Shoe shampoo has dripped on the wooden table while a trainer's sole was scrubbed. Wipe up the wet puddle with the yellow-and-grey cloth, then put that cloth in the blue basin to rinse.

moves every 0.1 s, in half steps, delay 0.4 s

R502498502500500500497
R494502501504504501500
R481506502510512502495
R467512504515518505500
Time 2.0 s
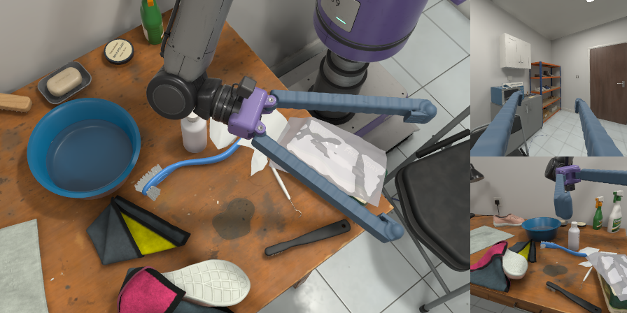C564 R581696338594507466466515407190e522598418

R456516504519524508495
R451520502523528509500
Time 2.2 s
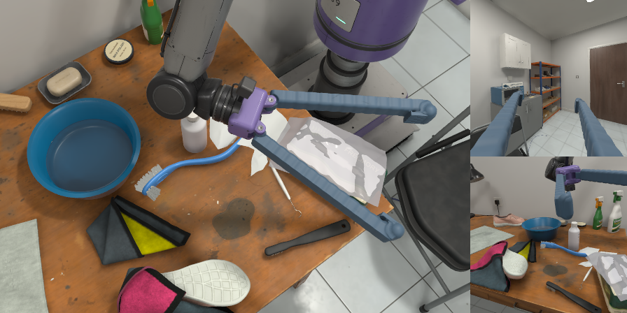C564 R581697338594507466465515407187e522598418

R448522504525528509495
R447524502523526509500
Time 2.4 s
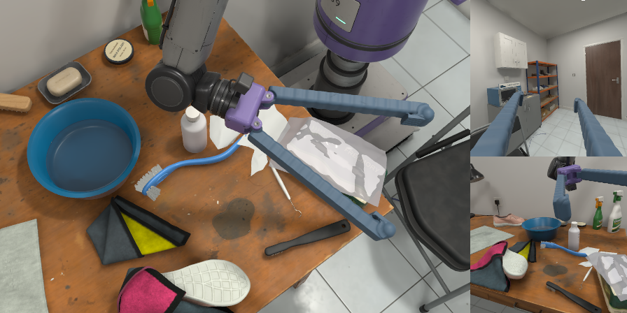C564 R578698339592509461460519410183e521596420

R447524502523526509495
R444524503525526509500
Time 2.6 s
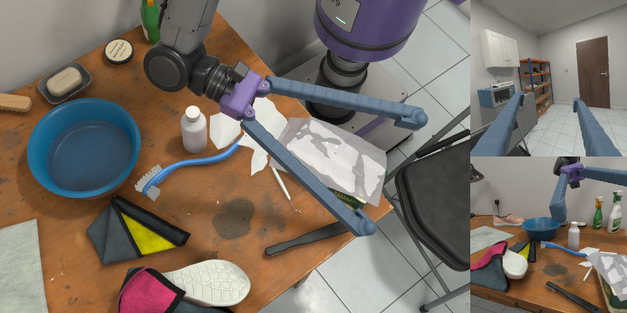C564 R573700339587514453451524416178e520592425

R444524505524528511494
R440526502522528511500
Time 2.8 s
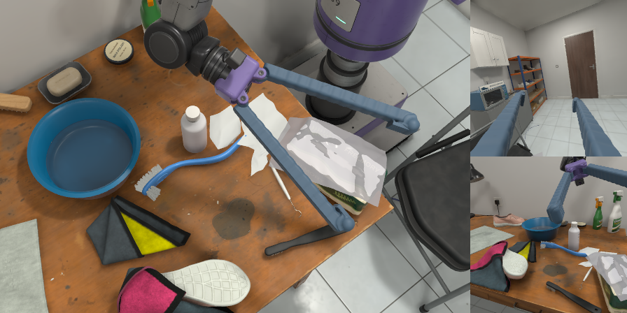C564 R567703339581521446442530424173e520587431

R440526502522528511495
R438526502524528511500
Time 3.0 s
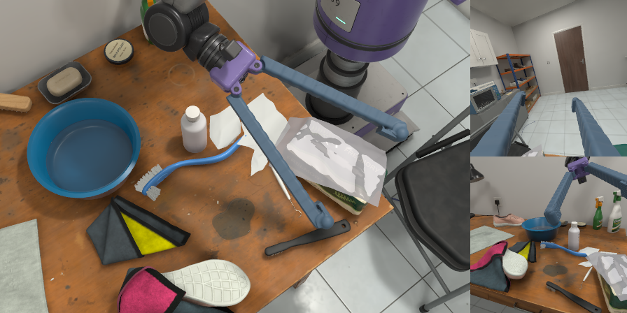C564 R561706339575527440434535433168e521583436

R440526504524528511494
R438526504522530511500
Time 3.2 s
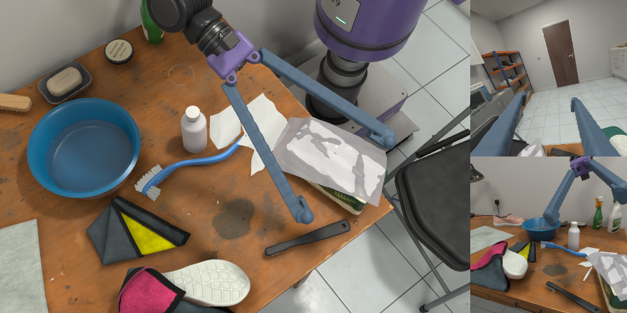C564 R554709339568534435426538444162e523578441

R434528503522530511494
R434528505523530509500
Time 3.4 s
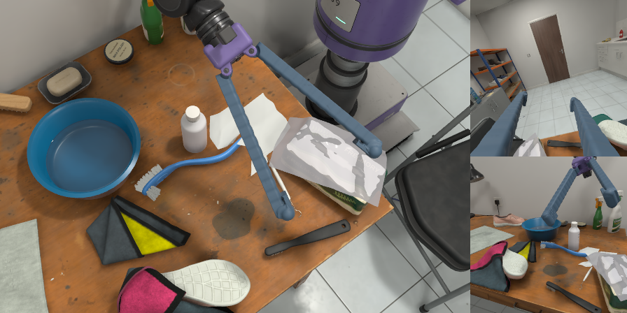C564 R547712340560541431420540455157e525574445

R434528505523530509494
R432530503520530510500
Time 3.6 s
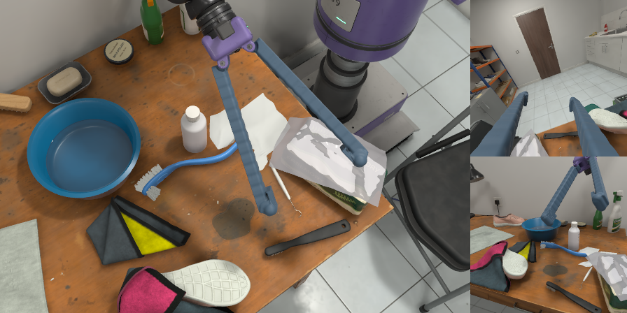C564 R541716340551549429415541467151e528570448

R432530505520532510493
R430530504521532508500
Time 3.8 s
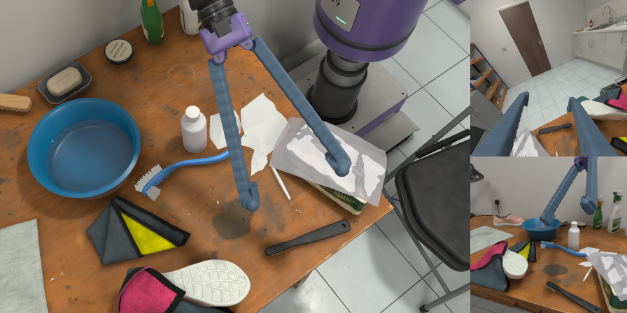C564 R533719340542556428411541480145e532567451

R430528504519532508494
R428530504518534510500
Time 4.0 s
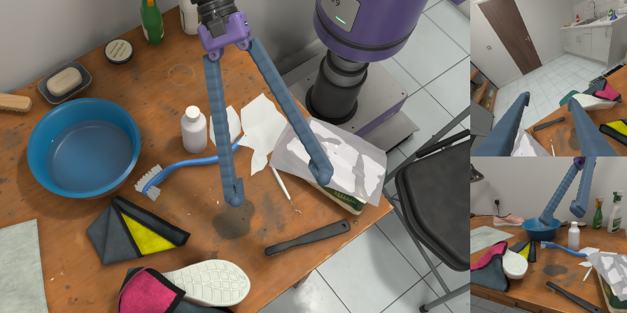C564 R528722341535561429409541490139e535565452

R430532504518534510493
R430530504519534508500
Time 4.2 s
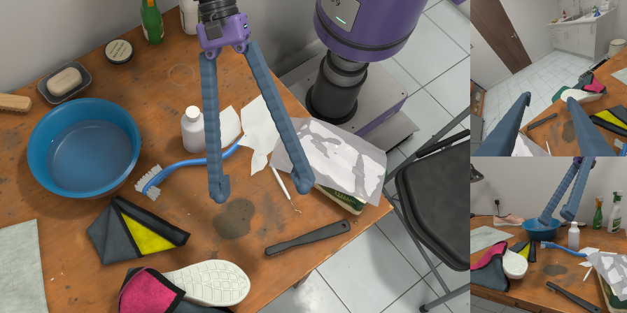C564 R518726341523568430408538506132e537563453

R428532504517534507494
R428530504516534509500
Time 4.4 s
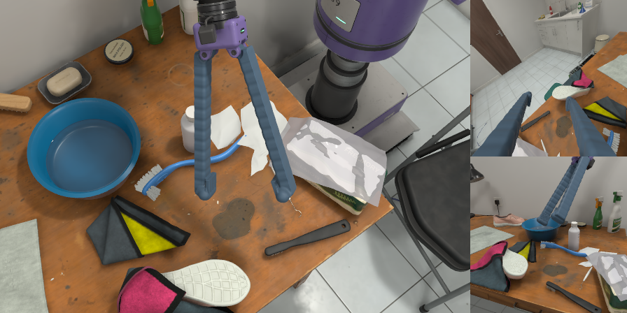C564 R510730342514573433409535519126e539562452

R428530504515536509493
R428530504515536509500
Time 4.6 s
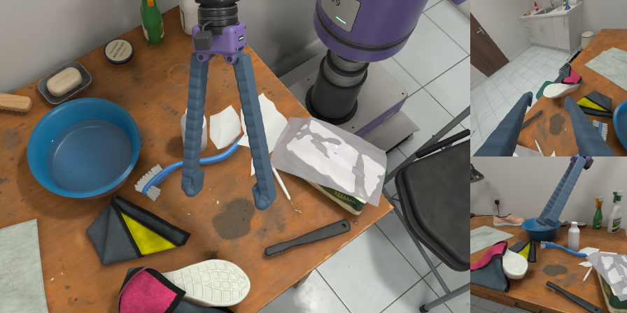C564 R502734342504577437411532532119e541561451

R426530504514534511494
R429532500512534511500
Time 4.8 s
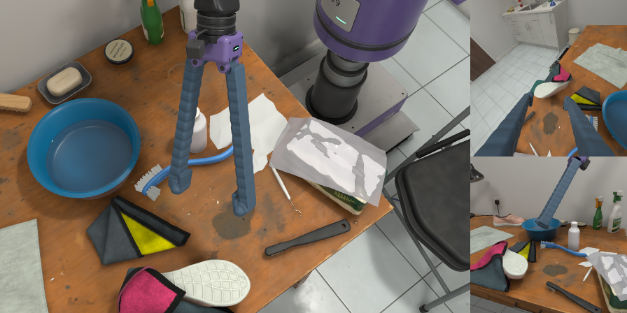C564 R494738343496581442415528545113e542562449

R431534498512536511495
R433540497512536511500
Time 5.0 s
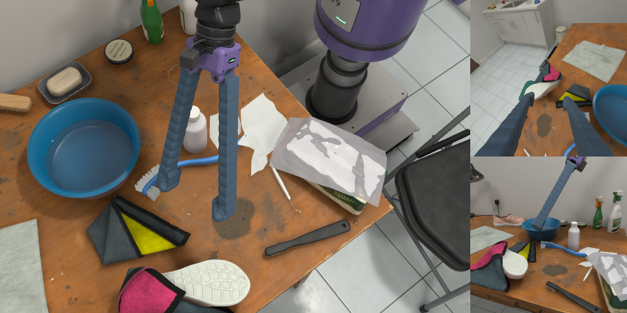C564 R486741344487584447421523557106e543563446

R436542491512536511495
R441548488512536511500
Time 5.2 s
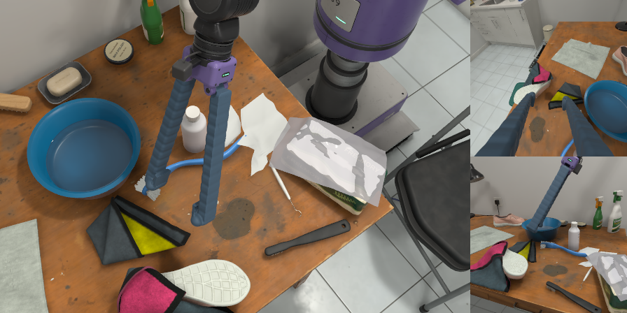C564 R478746344478586454428518567100e543565442

R447556487512534513497
R458556487508526512500
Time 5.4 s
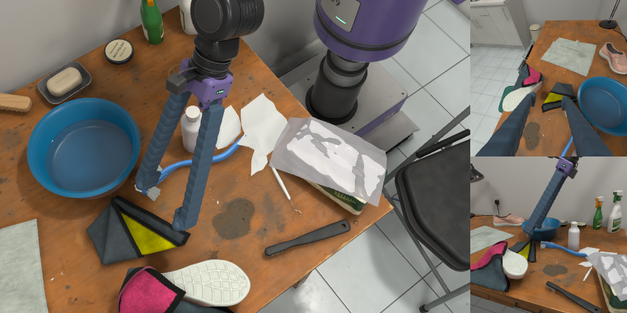C564 R471751345470587461437513577095e543569437

R468548487504516509500
R482528490501508504500
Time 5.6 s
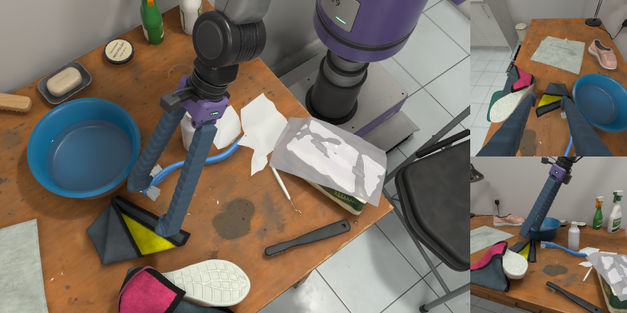C564 R464756344463588469448508585090e542574430

R493510495
R500498500500500502500
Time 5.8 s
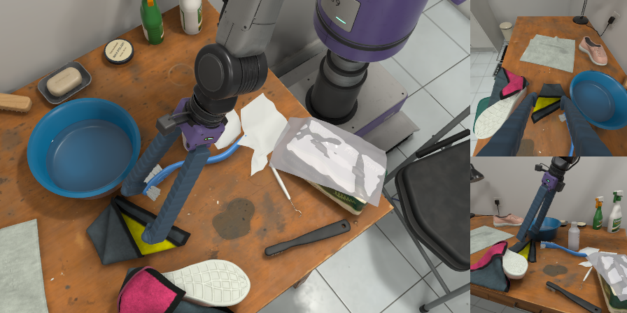C564 R459763343457588478458502591087e541581422

R502496500
hold
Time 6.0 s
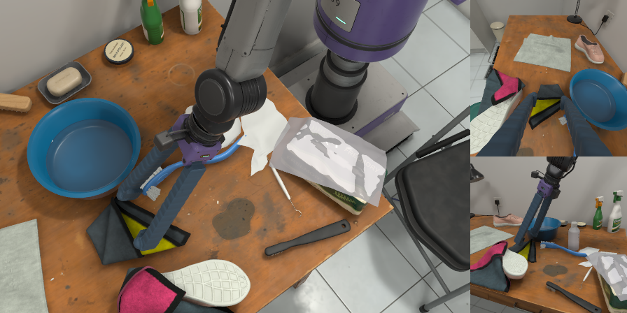C564 R456768342455587481462500593087e540587416

R498512500
R492534500
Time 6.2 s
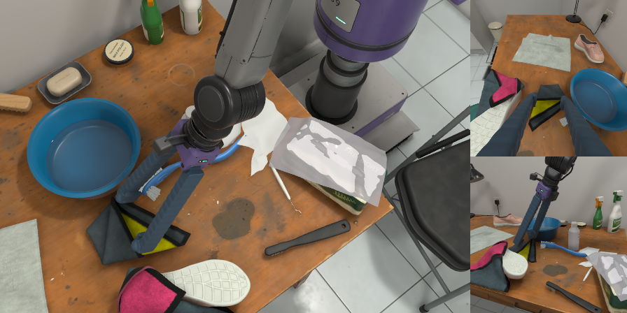C564 R455769342454587481463500593087e539589414

R490550498
R490552498
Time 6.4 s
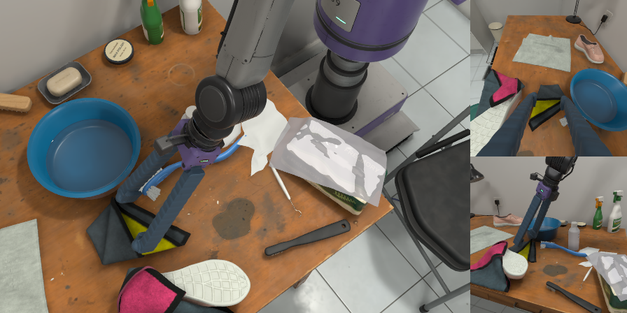C564 R455769342454587481463500593087e539589414

R494544499
R498534500
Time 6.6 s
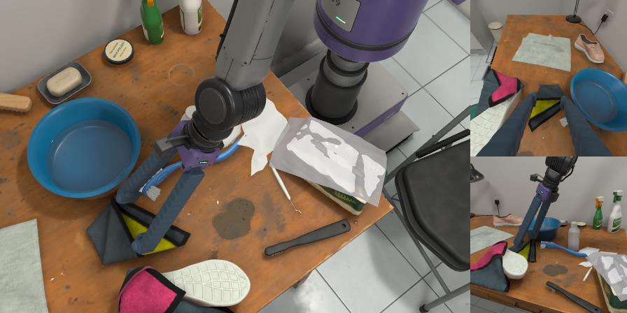C564 R455771342454587481463500593087e539589414

R500520500
R502506500500500502483
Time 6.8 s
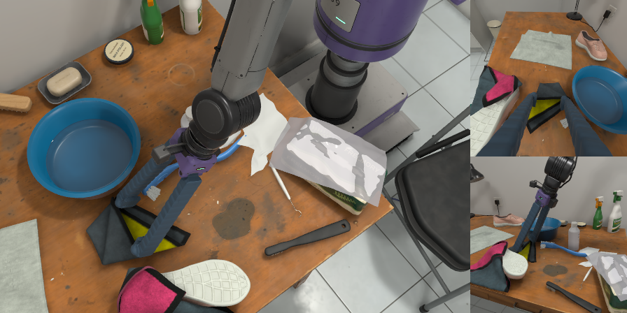C564 R454778342454587482463500593087e536594411

hold
R501506504502500500500
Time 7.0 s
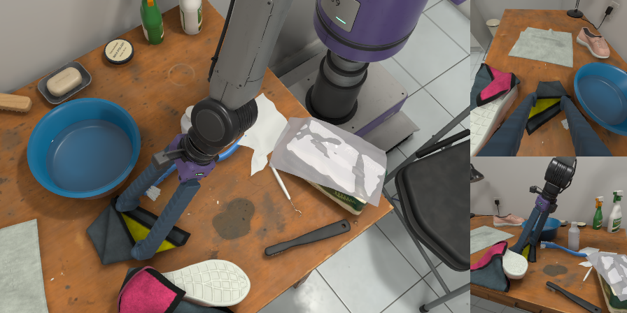C564 R453783342454587482463500593087e535598409

hold
R501506506502500500490
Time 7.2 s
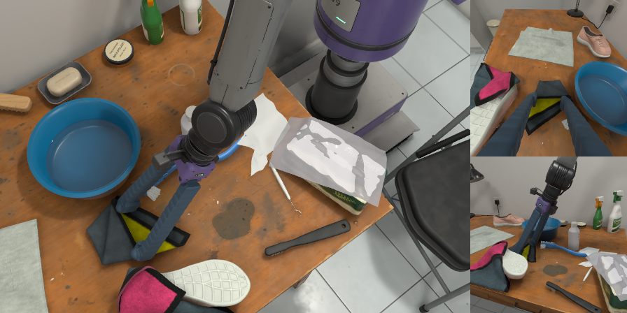C564 R453784341454587481463501593087e534599408

R501506504504500501490
R499506506504500501490
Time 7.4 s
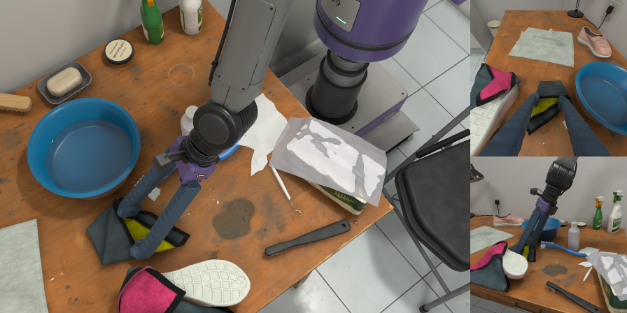C564 R453784341454586480463501593071e534599408

hold
R501506506502500502490
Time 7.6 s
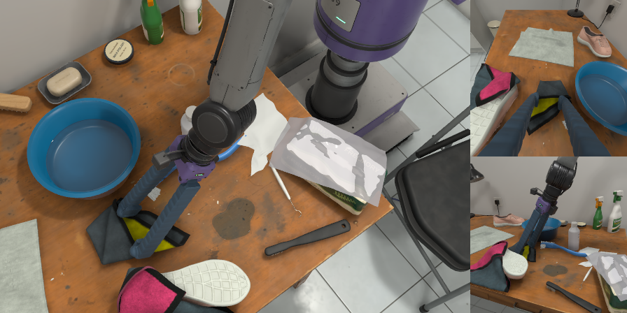C564 R453784341454587480463501593066e534599408

R501506504502500502490
R501506504504500501490
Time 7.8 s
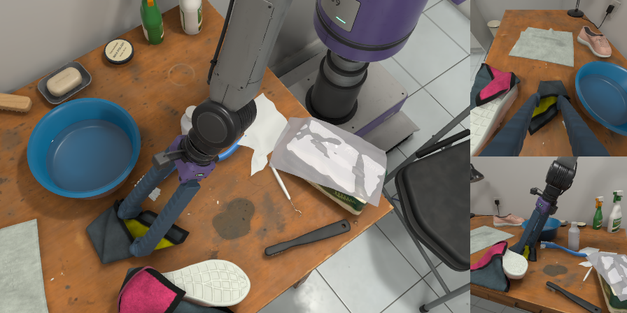C564 R453783341454587480463501593057e534599408

hold
R501506504502500500490
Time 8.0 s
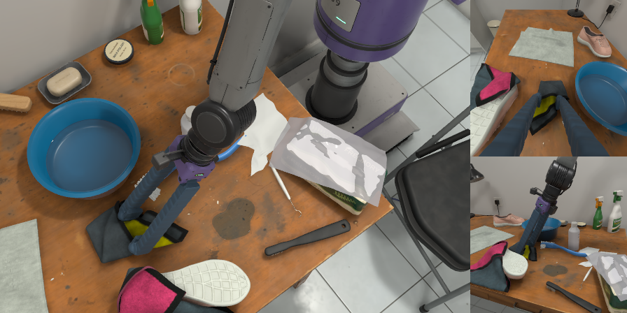C564 R453783341454587480463501593048e534599409

R501506506502500500490
R499504506502500500492
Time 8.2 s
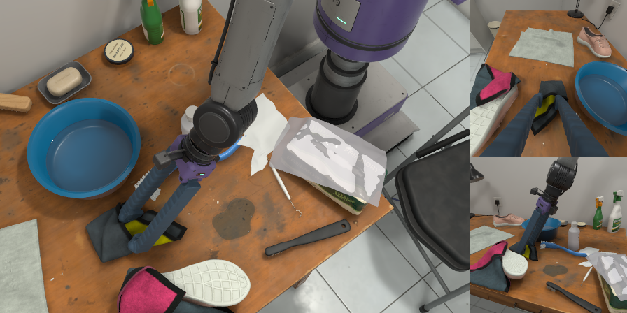C564 R453783341454586480463501593039e534599408

hold
R499504504502500500491
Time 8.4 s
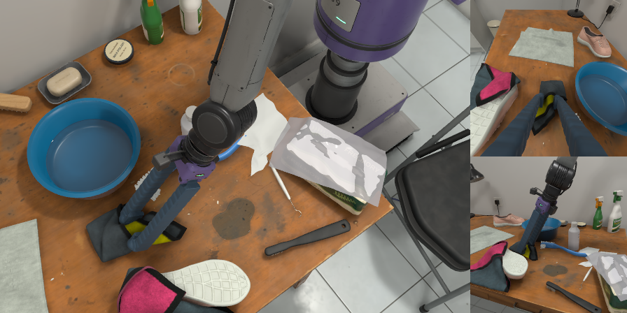C564 R453783341454587481463501593030e534599408

R501504504502500502491
R501504504502500502494
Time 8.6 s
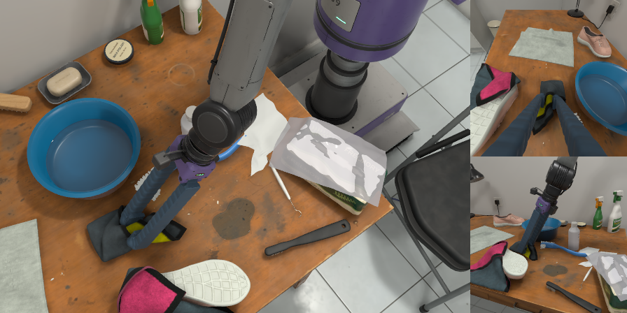C564 R453783341454587480463501593021e534599408

R499504504502500500494
R499504504502500500494
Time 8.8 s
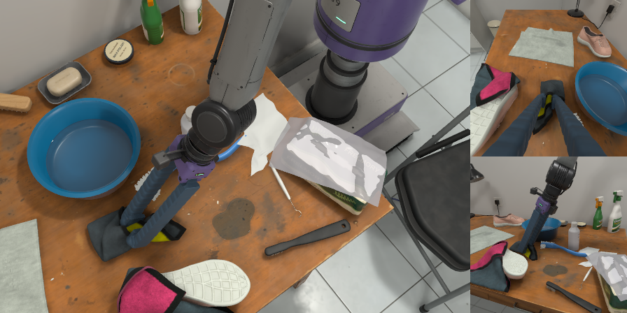C564 R453783341454587480463501593014e534599409

R499504504502500500494
R501504504502500500495
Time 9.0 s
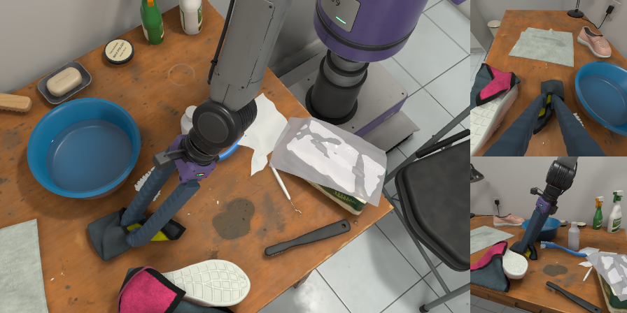C564 R453783341454586480462501593011e534599409

hold
hold
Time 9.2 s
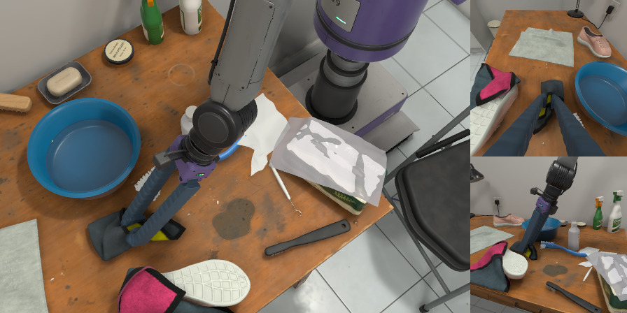C564 R453783341454587480462501593010e534599408

hold
hold
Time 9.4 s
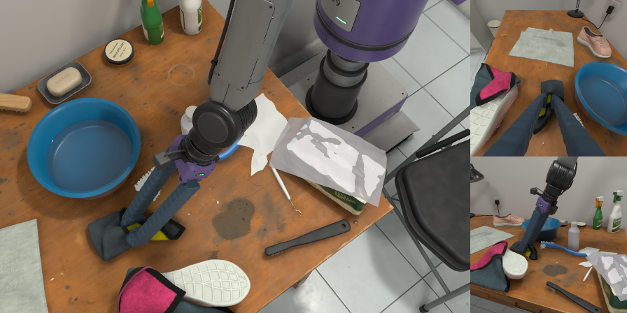C564 R453783341454587481462501593010e534599408

hold
hold
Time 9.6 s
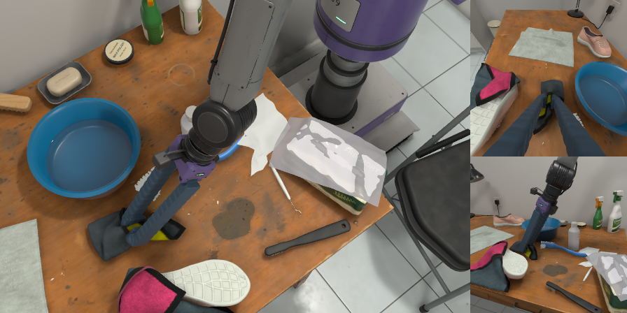C564 R453783341454587480462501593010e534599409

hold
hold
